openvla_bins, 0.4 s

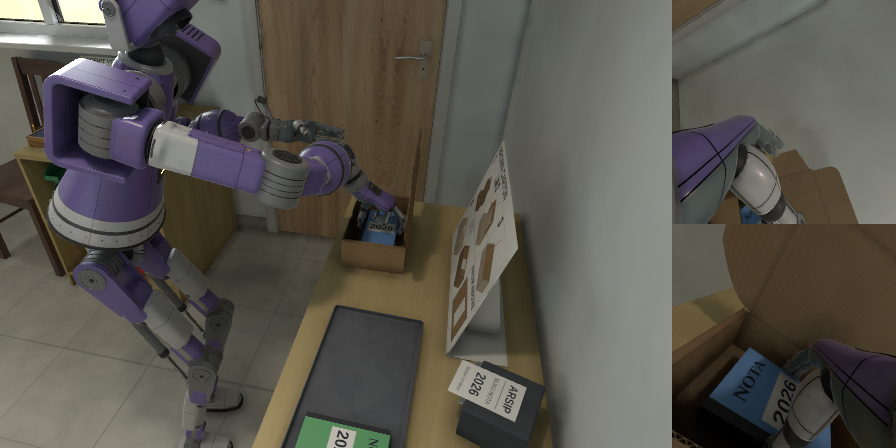R 116 6 1253, 3 82 57, 97 11 -20, 92, tips 15 -7 124, 24 101 125, 6 100 125, -10 42 56. L -31 -248 1295, 67 31 -67, -73 15 -66, 96, tips 15 12 123, 21 -106 124, 4 -106 125, -13 -107 122. Base. Camera 774, 0 -82 -57

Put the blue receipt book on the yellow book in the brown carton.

128 128 128 128 128 128 255 129 123 127 128 132 127 128 133 128 128 126 133 128 128 128 128 128 128 255 128 128 128 128 128 128 128 128 128 128 128 128 128 128 128
